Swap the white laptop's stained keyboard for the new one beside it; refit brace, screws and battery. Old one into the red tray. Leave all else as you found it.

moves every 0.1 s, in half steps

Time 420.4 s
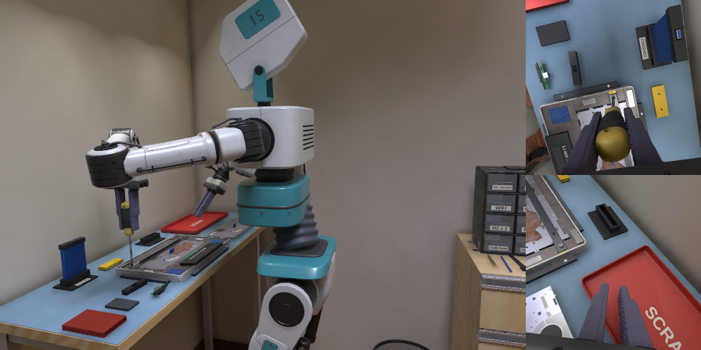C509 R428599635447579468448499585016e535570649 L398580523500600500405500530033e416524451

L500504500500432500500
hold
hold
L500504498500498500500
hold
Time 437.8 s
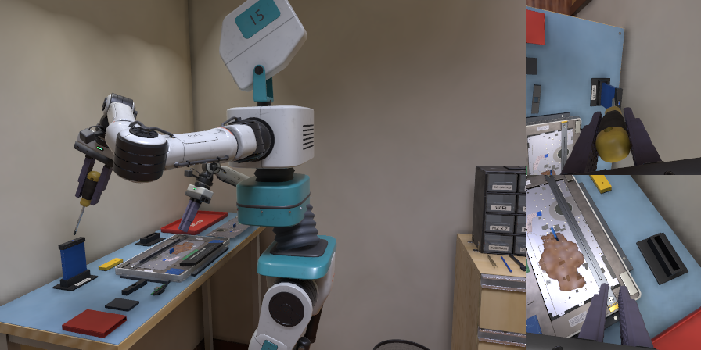C509 R422604597459587471441500581016e513577639 L381551495454586520412452506033e444516417

R500500500
hold
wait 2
R500512500
R500522500
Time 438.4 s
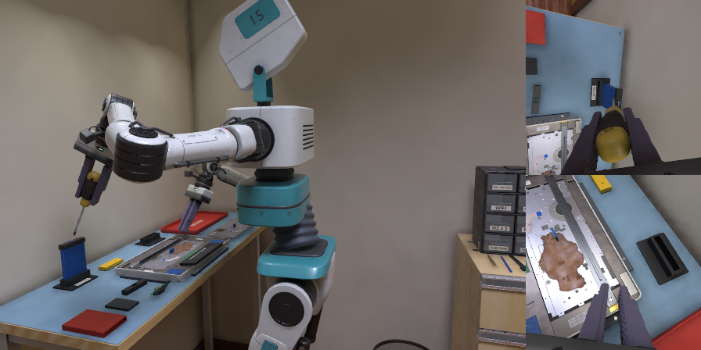C509 R422604596459586470441500581016e513578639 L381551495454587520412452506033e444516417

R502524500
R502520500
R500512500
hold
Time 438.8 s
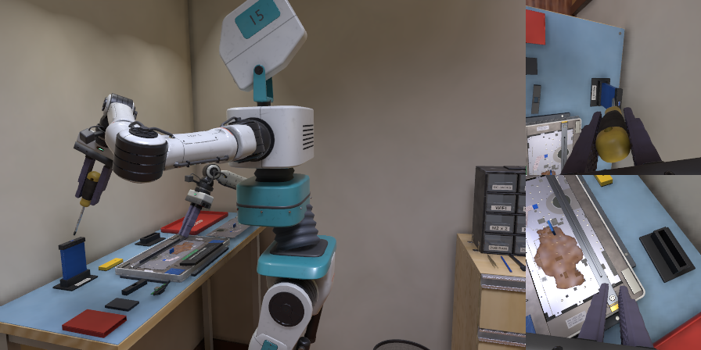C509 R422609596459586470441500581016e515578639 L381551495454587520412452506033e444516417

hold
R500500500500500500484
hold
hold
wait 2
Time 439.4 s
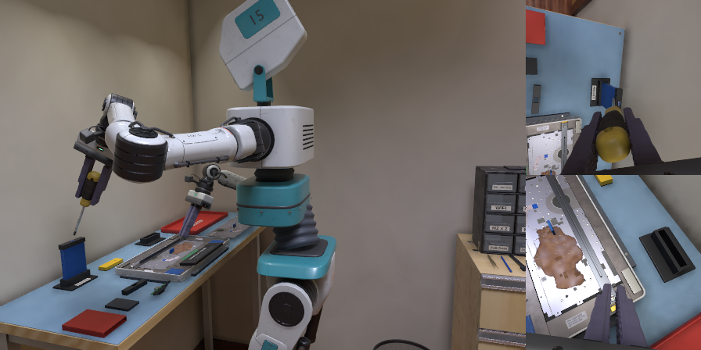C509 R422609596459586470441500581008e515578638 L381551495454587520412452506033e444516417

hold
R500498500
R500494500
R500492500
R500494500
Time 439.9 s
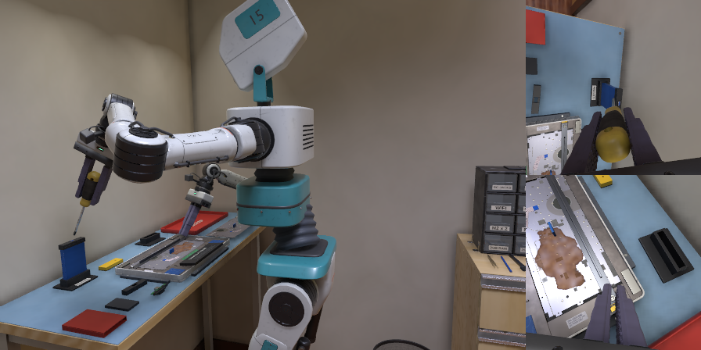C509 R422608596459586470441500581008e515578639 L381551495454587520412452506033e444516417

hold
hold
hold
R500486500
R498470496
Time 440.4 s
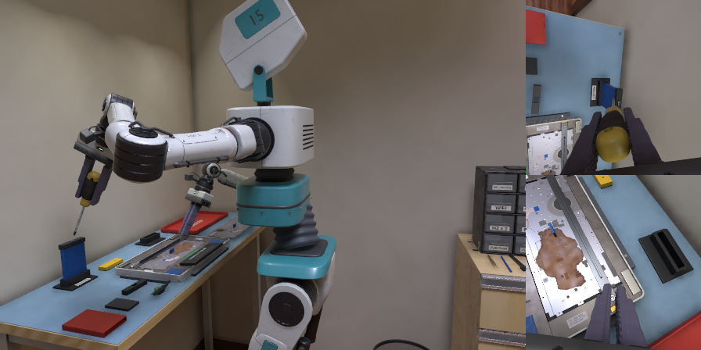C509 R422606596459586470441500581008e514578639 L381551495454587520412452506033e444516417

R481466479
R461472456e434504470
R444484439e423506455
R433494428e421502449
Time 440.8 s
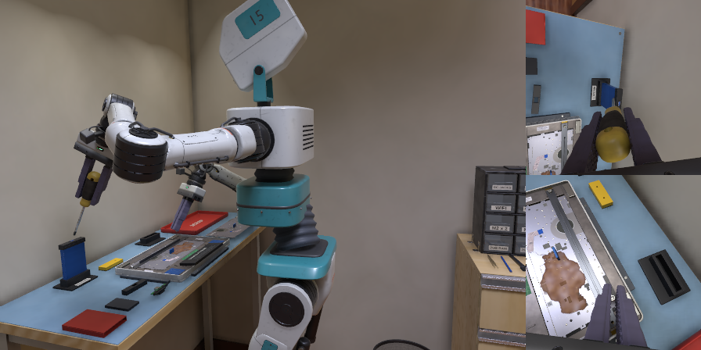C509 R414600588460587470441500581008e501578633 L381551495454587520412452506033e443516417

R431498424e424496445
R431500424e428492442
R431500424e432486442
R431500424e436482442
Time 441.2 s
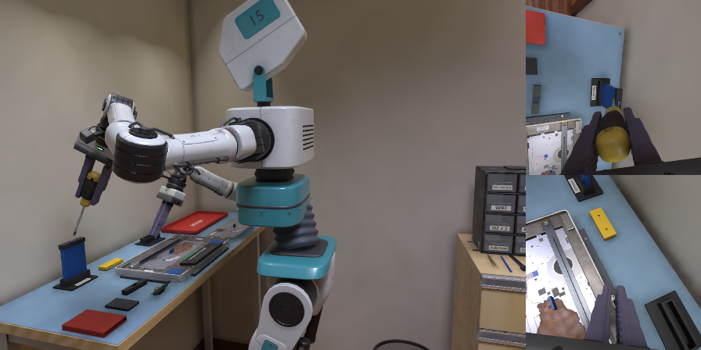C509 R399600571460587471441500581008e485576621 L381551495454587520412452506033e443516417

R431500424e438476440
R431500424
R431498424e437458454
R433502428e441452460
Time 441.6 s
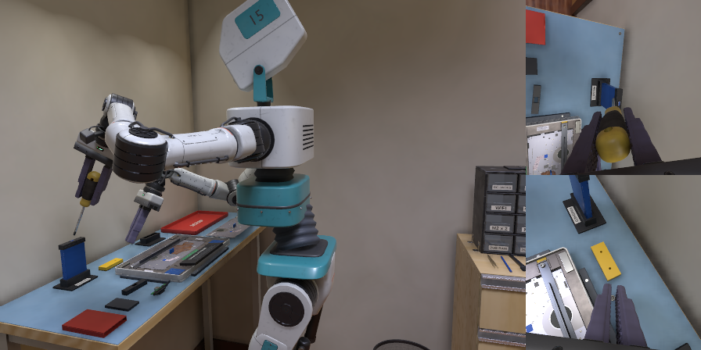C509 R383600554460587471441500581008e471569608 L381551495454587520412452506033e443516417

R446516443e456460471 L500498500
R463532460e477476479
R483538481
R494532494
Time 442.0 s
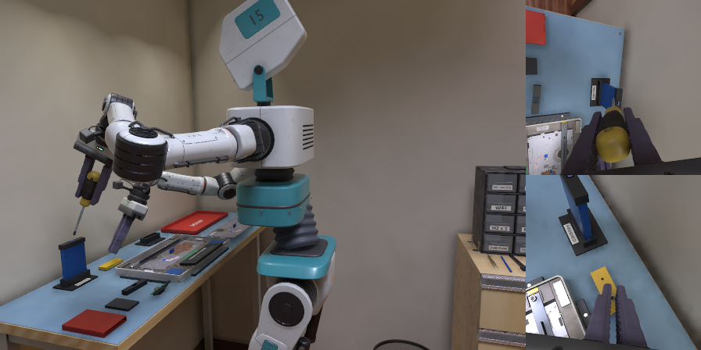C509 R375606544459587471441500581008e465563603 L381551495454587520412452506033e444516417

R500520502500500500500
R500506502
hold
hold
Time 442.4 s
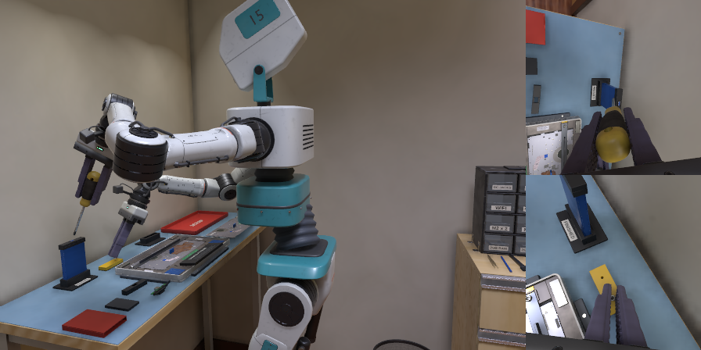C509 R375608544459587471441500581008e465563602 L381551495454587520412452506033e444516417

R500504502
R498510504
R498512504
R500510502
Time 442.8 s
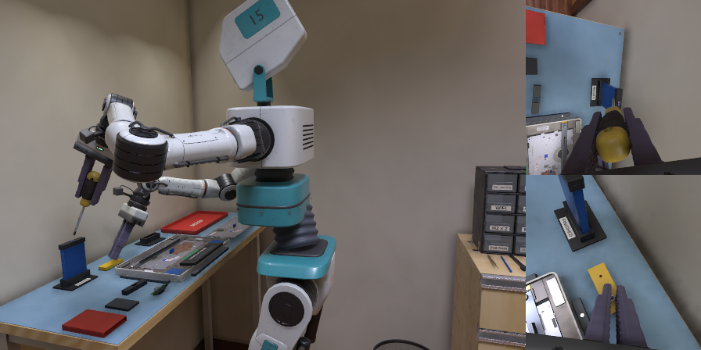C509 R374610545459587471441500581008e465564603 L381551495454587520412452506033e444516417

R500508500
hold
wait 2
R500500500500500500510
R500500500500500500508
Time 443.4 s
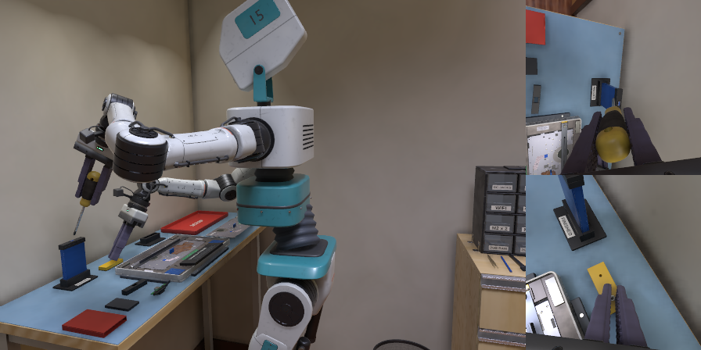C509 R374611545459587471441500581008e465564603 L381551495454587520412452506033e444516417

hold
hold
R500492500
R500480500
